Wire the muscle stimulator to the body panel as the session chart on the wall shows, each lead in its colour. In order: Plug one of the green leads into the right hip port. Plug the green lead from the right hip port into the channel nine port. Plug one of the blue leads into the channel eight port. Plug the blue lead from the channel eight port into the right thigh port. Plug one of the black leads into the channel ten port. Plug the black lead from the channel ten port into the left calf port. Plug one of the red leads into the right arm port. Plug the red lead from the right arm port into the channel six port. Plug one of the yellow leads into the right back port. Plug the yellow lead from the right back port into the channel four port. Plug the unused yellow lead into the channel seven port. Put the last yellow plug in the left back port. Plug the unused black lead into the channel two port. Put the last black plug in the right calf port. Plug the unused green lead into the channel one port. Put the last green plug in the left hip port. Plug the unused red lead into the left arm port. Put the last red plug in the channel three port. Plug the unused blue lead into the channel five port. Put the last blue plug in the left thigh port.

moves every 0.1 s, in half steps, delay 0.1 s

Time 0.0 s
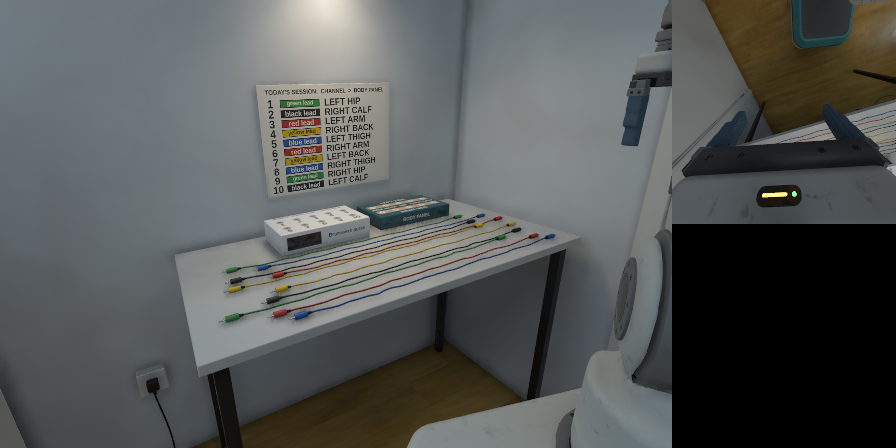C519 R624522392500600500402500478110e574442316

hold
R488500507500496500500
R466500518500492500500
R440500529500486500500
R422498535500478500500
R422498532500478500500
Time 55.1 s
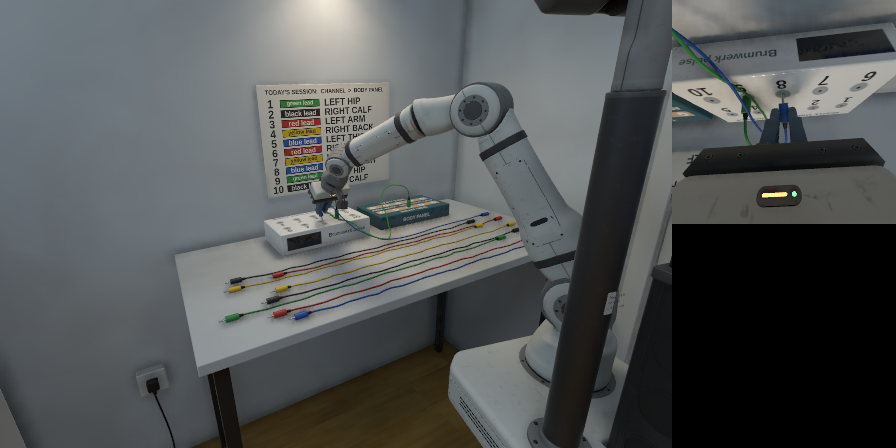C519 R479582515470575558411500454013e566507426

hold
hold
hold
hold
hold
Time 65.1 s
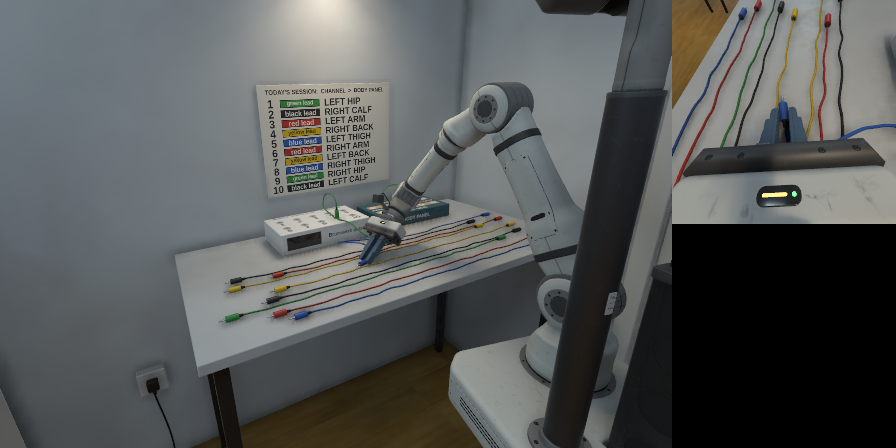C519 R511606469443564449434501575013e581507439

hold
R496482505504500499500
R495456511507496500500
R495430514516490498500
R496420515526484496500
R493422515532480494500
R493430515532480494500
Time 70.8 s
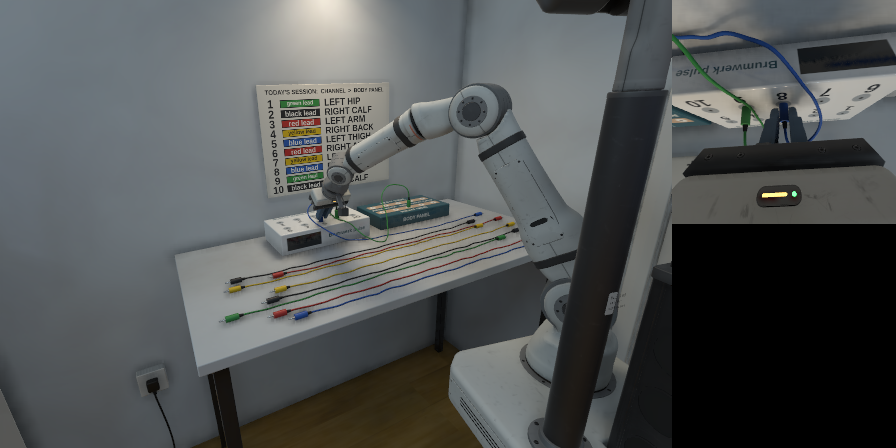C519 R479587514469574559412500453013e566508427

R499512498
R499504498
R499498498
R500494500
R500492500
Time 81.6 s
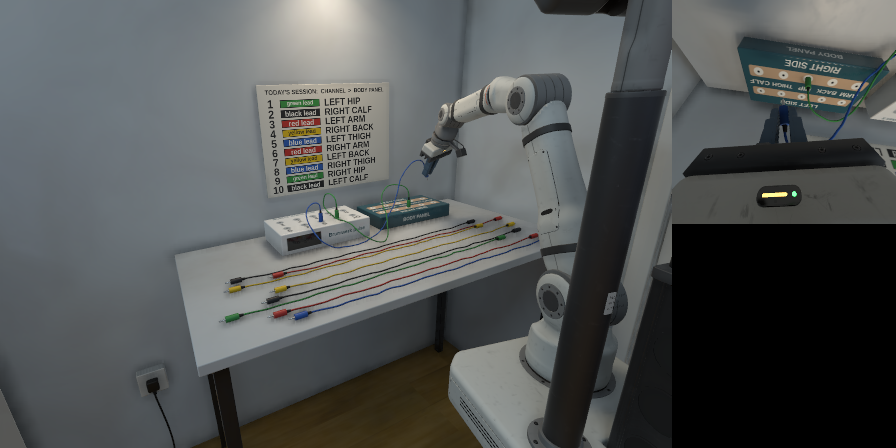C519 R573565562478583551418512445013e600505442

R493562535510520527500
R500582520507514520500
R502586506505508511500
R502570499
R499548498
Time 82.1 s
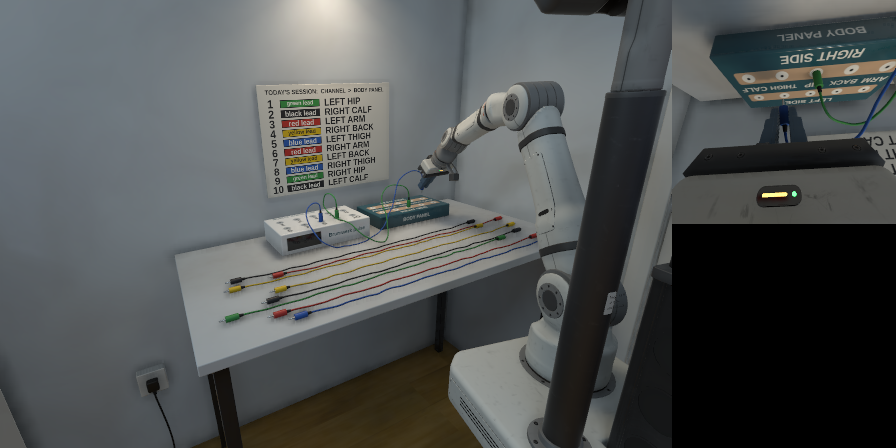C519 R572582568471575559410500456013e601508447

R500524500
R499512498
hold
hold
R500500500
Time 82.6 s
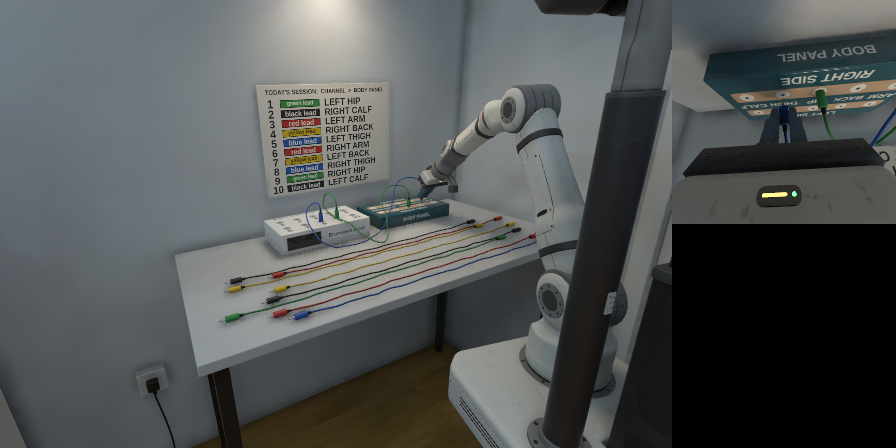C519 R571587568471575559410500456013e600509448

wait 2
R500506500
R498512501
R498514501
R500512500
R502510499
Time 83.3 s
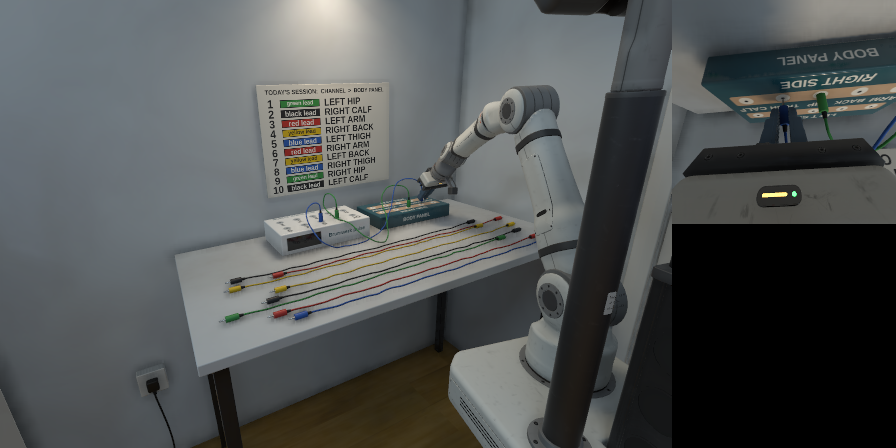C519 R571590569471575559410500456013e600510449

R502508499
hold
hold
hold
R500516500
R502526499
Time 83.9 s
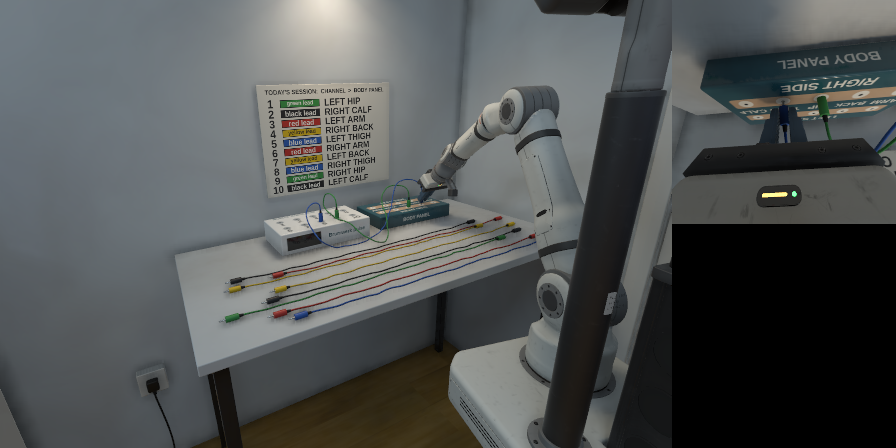C519 R571590569471575559410500456013e600510449

R502534499
R502534499
R500532500
hold
R502516499
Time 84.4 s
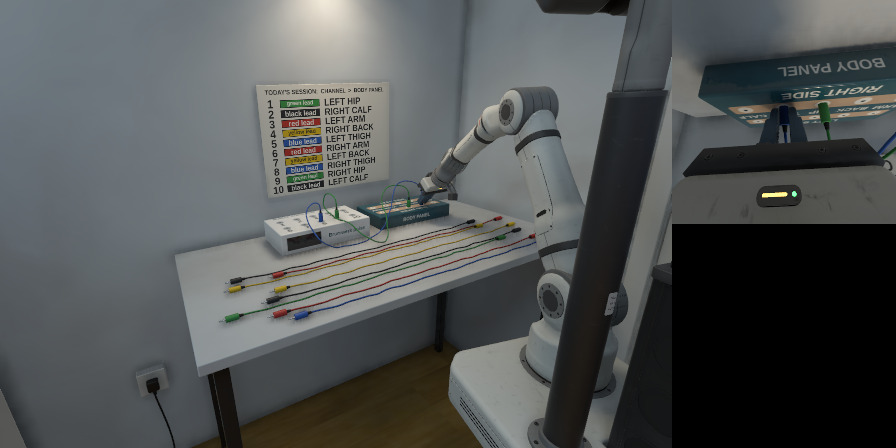C519 R571593569470574561410500456013e600510450

R502506499
R502502499
R500496497
hold
hold
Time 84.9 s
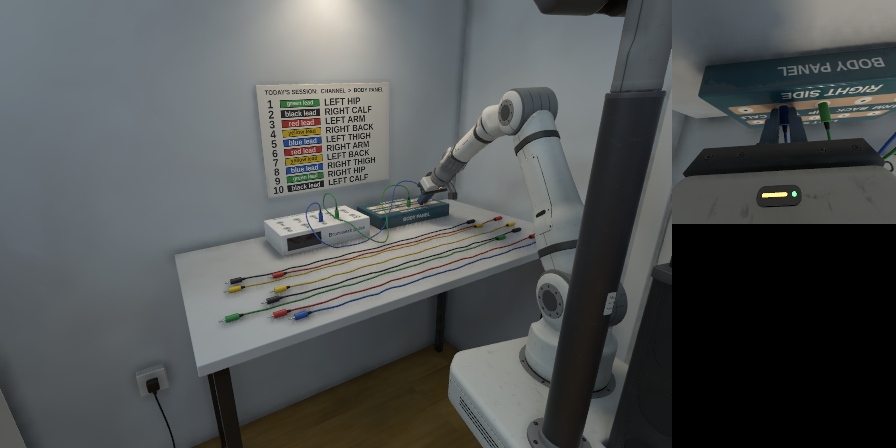C519 R571593569471575559410500456013e600510450

hold
R500498500500500500500
hold
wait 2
R502498499500500500510
hold
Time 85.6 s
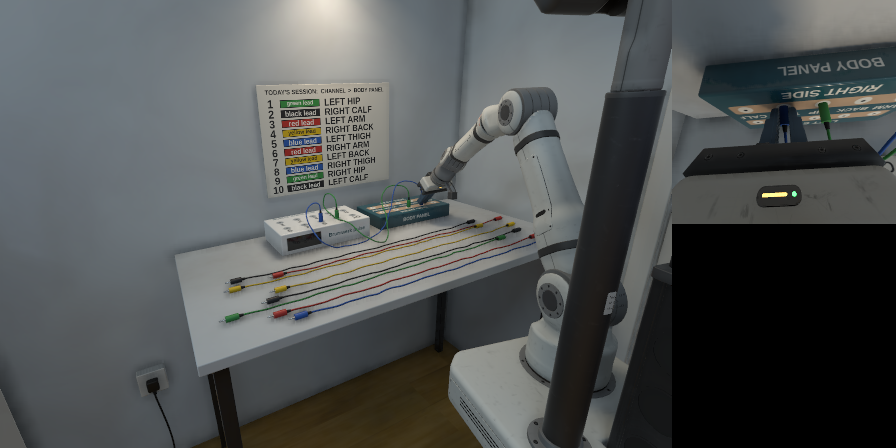C519 R571593569471575559410500456013e600510450

hold
hold
hold
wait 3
R505478486
R512452472
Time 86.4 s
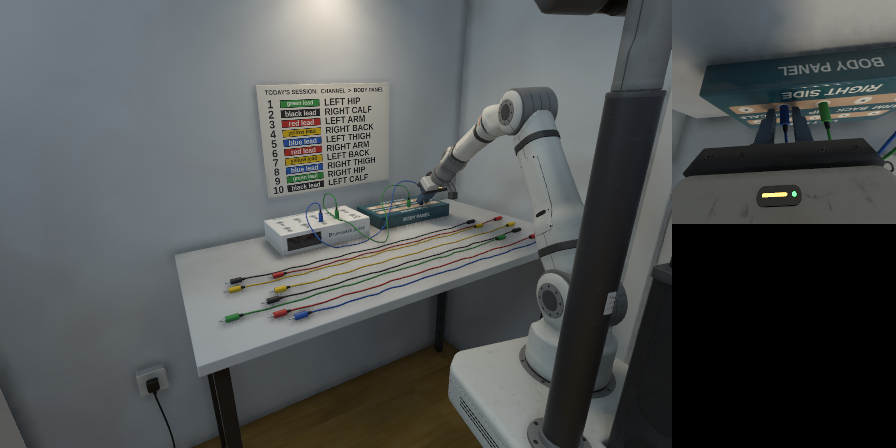C519 R572593568471575559410500456023e600510449

R517422455498502501500
R511414447494504502500
R483426436490506503500
R449448426484510505500
R420474425476516508500
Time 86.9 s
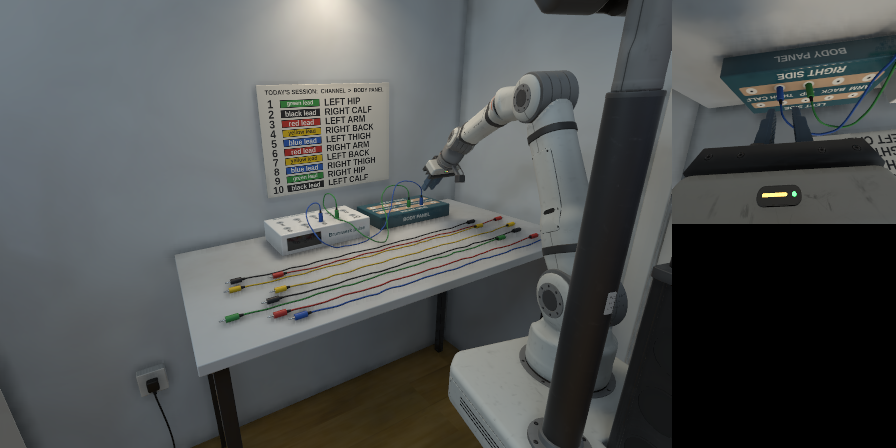C519 R572575556472577557409497459023e601501433

R413486428471520508500
R409496430470522510500
R408500431468522511500
R408500431467522512500
R408500431467522512500
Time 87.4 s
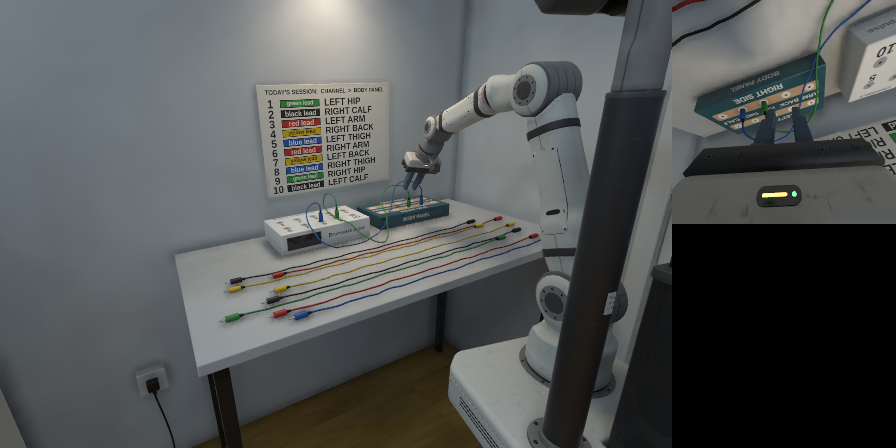C519 R547573536474588539404480481023e595500428

R408500431468524511500
R408500431468524511500
R408500431467522512500
R408500431467522512500
R408502431467522512500
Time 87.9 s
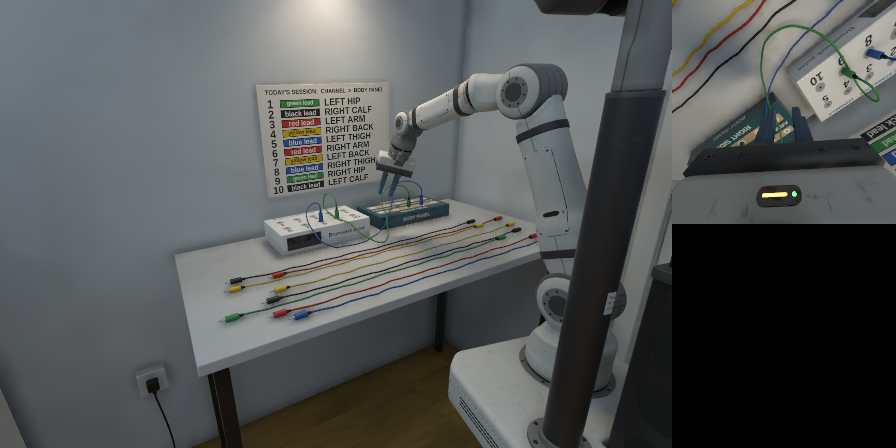C519 R527572520472594521405470505023e587501428

R408500431468522511500
R410500432469522512500
R408500431468522514500
R408500431468522514500
R408500431467522512500
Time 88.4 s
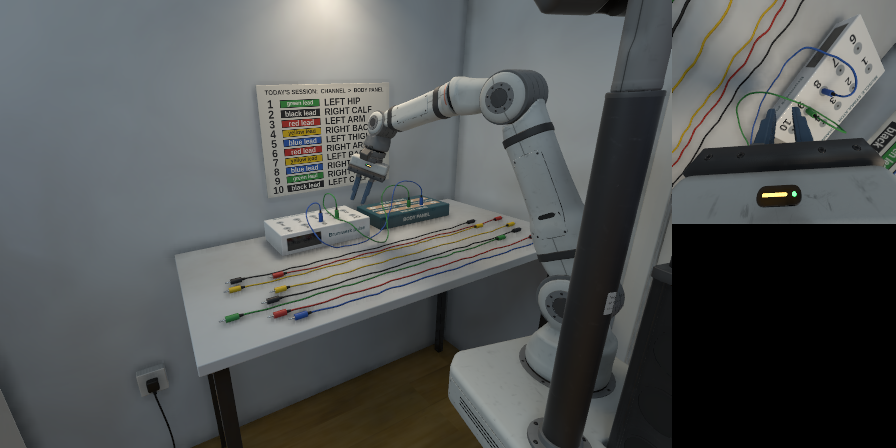C519 R501573501465593499412467535023e580503429

R408500431468524511500
R410500432468524511500
R409500433469522512500
R409498433468522514500
R408498431467522512500
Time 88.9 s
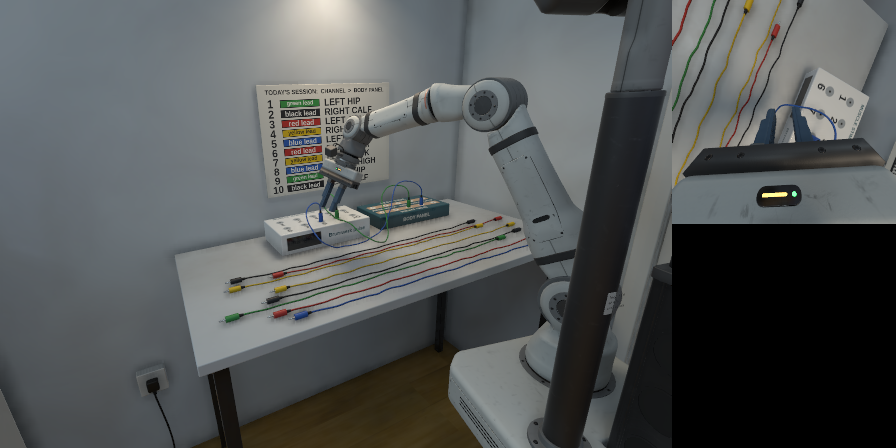C519 R481573485456588484423472558023e571506429

R408500431467524512500
R410502432469524512500
R410504432469524512500
R410512434469522512500
R410526437469522512500
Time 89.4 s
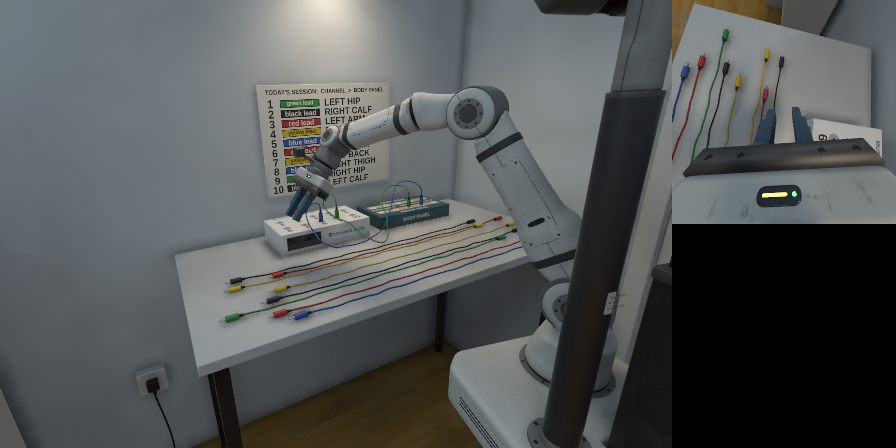C519 R458573467443577472440484578023e563510428

R416548443471520511500
R425564448474518509500
R437582462480514507500
R449586471488510507500
R465574483494506505500
